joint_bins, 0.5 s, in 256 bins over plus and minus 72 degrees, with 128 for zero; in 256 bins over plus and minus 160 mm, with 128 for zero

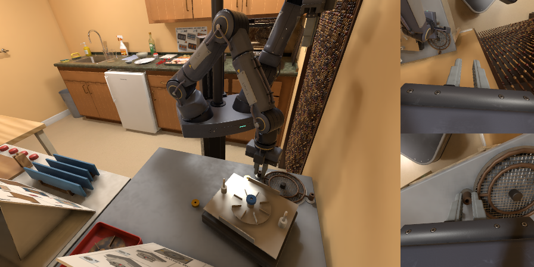R joints -48 62 -31 94 15 40 68, 453 11 24, 0 0 -100, 78 63 0, 16. L joints -25 6 6 78 -19 106 66, 362 160 442, 0 0 -100, -61 79 0, 20. Torso joints 569. Base. Camera 884 -286 539, -82 15 -56, 22 97 -6

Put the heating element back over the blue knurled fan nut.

124 121 125 128 126 136 129 0 128 128 128 128 128 128 128 45 128 128 128 128
